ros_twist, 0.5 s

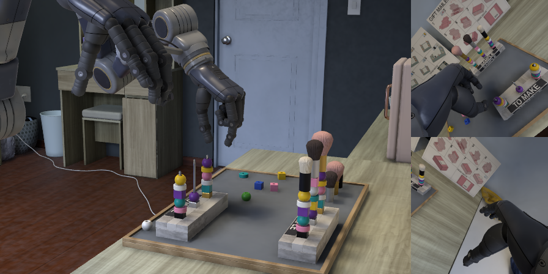R 460 -244 1098, 0 0 -100, 100 0 0, 96, tips 15 -12 123, 21 106 124, 4 106 125, -13 107 122, -28 104 102. L 437 146 955, 0 0 -100, -98 22 0, 16, tips 15 -25 124, 15 -68 126, 7 -43 74, -10 -41 66, -21 -39 59. Base. Camera 822 -856 1198, -37 90 -22, 92 38 1

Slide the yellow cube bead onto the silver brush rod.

right_twist: {linear: {x: 0.000, y: 0.001, z: 0.000}, angular: {x: 0.00, y: 0.00, z: 0.00}}
right_gripper: {position: 0.096}
right_thumb: {thumb_x: 0.000, thumb_y: 0.000, thumb_z: 0.000}
right_index: {index_x: 0.000, index_y: 0.000, index_z: 0.000}
right_middle: {middle_x: 0.000, middle_y: 0.000, middle_z: 0.000}
right_ring: {ring_x: 0.000, ring_y: 0.000, ring_z: 0.000}
right_little: {little_x: 0.000, little_y: 0.000, little_z: 0.000}
left_twist: {linear: {x: 0.050, y: 0.215, z: -0.044}, angular: {x: 0.01, y: 0.00, z: 0.62}}
left_gripper: {position: 0.015}
left_thumb: {thumb_x: 0.000, thumb_y: 0.000, thumb_z: 0.000}
left_index: {index_x: 0.000, index_y: 0.000, index_z: 0.000}
left_middle: {middle_x: 0.000, middle_y: 0.000, middle_z: 0.000}
left_ring: {ring_x: 0.000, ring_y: 0.000, ring_z: 0.000}
left_little: {little_x: 0.000, little_y: 0.000, little_z: 0.000}
cmd_vel: {linear: {x: 0.000, y: 0.000}, angular: {z: 0.000}}
